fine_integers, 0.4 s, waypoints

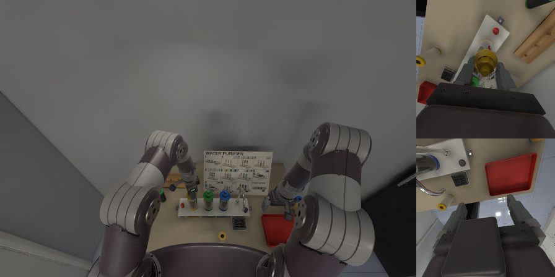R 330 -303 272, 0 0 -100, 0 -100 0, 94. L 435 91 207, -1 0 -100, 92 38 -1, 49. Base. Camera 25 -1 1015, 71 1 -70, 1 -100 0
33044,-30278,27235,-31412,0,36,9400,43518,9133,20725,-17429,-26038,145,4877,0,0,0

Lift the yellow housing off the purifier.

33030,-30287,27236,-31418,0,19,9400,43524,9217,20740,-24864,-19191,137,4877,22,18,-2
